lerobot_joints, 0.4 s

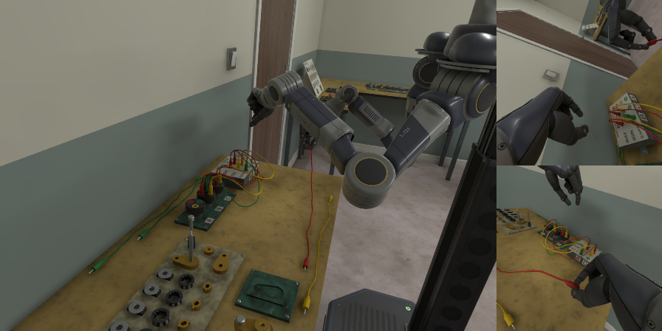R joints 11 8 -13 118 33 -85 -1, 430 -67 943, -4 42 -91, 94 33 12, 0, tips 15 36 125, 16 56 125, 6 45 62, -10 43 55, -22 42 51. L joints 46 59 -63 93 80 -55 -57, 585 101 1056, 57 -19 -80, -15 93 -33, 8, tips 15 -30 124, 15 -63 126, 6 -43 74, -10 -40 66, -22 -39 59. Torso joints 601. Base. Camera 288 1037 1333, 28 -87 -40, -94 -33 6
{"right_j1.pos": 10.8, "right_j2.pos": 8.0, "right_j3.pos": -12.9, "right_j4.pos": 117.7, "right_j5.pos": 32.7, "right_j6.pos": -85.3, "right_j7.pos": -0.6, "right_grip.pos": 0, "right_thumb_x.pos": 14.9, "right_thumb_y.pos": 35.6, "right_thumb_z.pos": 124.7, "right_index_x.pos": 16.3, "right_index_y.pos": 56.4, "right_index_z.pos": 125.3, "right_middle_x.pos": 6.3, "right_middle_y.pos": 45.5, "right_middle_z.pos": 62.5, "right_ring_x.pos": -9.7, "right_ring_y.pos": 43.2, "right_ring_z.pos": 55.5, "right_little_x.pos": -22.2, "right_little_y.pos": 41.9, "right_little_z.pos": 51.0, "left_j1.pos": 46.4, "left_j2.pos": 58.9, "left_j3.pos": -62.9, "left_j4.pos": 93.1, "left_j5.pos": 80.1, "left_j6.pos": -54.9, "left_j7.pos": -57.5, "left_grip.pos": 8, "left_thumb_x.pos": 14.8, "left_thumb_y.pos": -30.4, "left_thumb_z.pos": 124.4, "left_index_x.pos": 15.5, "left_index_y.pos": -63.4, "left_index_z.pos": 125.7, "left_middle_x.pos": 6.3, "left_middle_y.pos": -43.2, "left_middle_z.pos": 74.0, "left_ring_x.pos": -10.0, "left_ring_y.pos": -40.0, "left_ring_z.pos": 66.1, "left_little_x.pos": -21.8, "left_little_y.pos": -38.7, "left_little_z.pos": 59.1, "t1.pos": 601.0, "forward.pos": 0.0, "left.pos": 0.0, "turn_left.pos": 0.0}

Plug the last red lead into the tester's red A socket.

{"right_j1.pos": 11.9, "right_j2.pos": 18.2, "right_j3.pos": -9.6, "right_j4.pos": 99.8, "right_j5.pos": 54.9, "right_j6.pos": -82.1, "right_j7.pos": -9.9, "right_grip.pos": 0, "right_thumb_x.pos": 16.5, "right_thumb_y.pos": 47.6, "right_thumb_z.pos": 121.1, "right_index_x.pos": 18.0, "right_index_y.pos": 45.7, "right_index_z.pos": 121.4, "right_middle_x.pos": 6.3, "right_middle_y.pos": 45.5, "right_middle_z.pos": 62.3, "right_ring_x.pos": -9.8, "right_ring_y.pos": 43.5, "right_ring_z.pos": 55.3, "right_little_x.pos": -21.9, "right_little_y.pos": 41.9, "right_little_z.pos": 51.2, "left_j1.pos": 39.5, "left_j2.pos": 60.7, "left_j3.pos": -63.0, "left_j4.pos": 91.3, "left_j5.pos": 75.1, "left_j6.pos": -52.3, "left_j7.pos": -51.3, "left_grip.pos": 8, "left_thumb_x.pos": 14.8, "left_thumb_y.pos": -29.9, "left_thumb_z.pos": 124.7, "left_index_x.pos": 15.1, "left_index_y.pos": -63.2, "left_index_z.pos": 125.8, "left_middle_x.pos": 6.2, "left_middle_y.pos": -43.2, "left_middle_z.pos": 74.2, "left_ring_x.pos": -10.3, "left_ring_y.pos": -40.1, "left_ring_z.pos": 65.5, "left_little_x.pos": -21.2, "left_little_y.pos": -39.4, "left_little_z.pos": 58.7, "t1.pos": 601.1, "forward.pos": 0.0, "left.pos": 0.0, "turn_left.pos": 0.0}
